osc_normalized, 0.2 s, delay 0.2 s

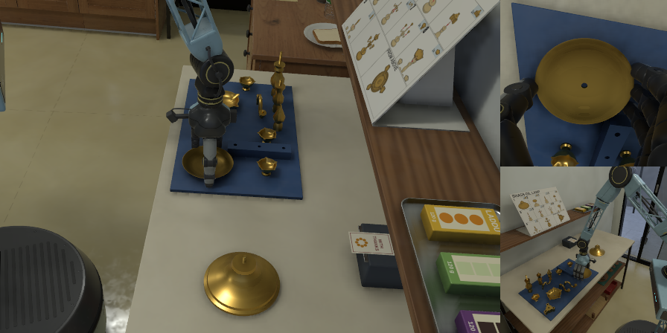R 615 -169 35, 0 0 -100, 24 97 0, 124, tips 0 -74 176, 30 67 178, 0 74 179, -30 71 178. Camera 301 -1159 906, 31 70 -65, 94 -34 8

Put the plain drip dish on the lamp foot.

[0.001, 0.000, 0.085, 0.000, 0.000, 0.000, -0.44, 0.000, 0.000, 0.000, 0.000, 0.000, 0.000, 0.000, 0.000, 0.000, 0.000, 0.000, 0.000]
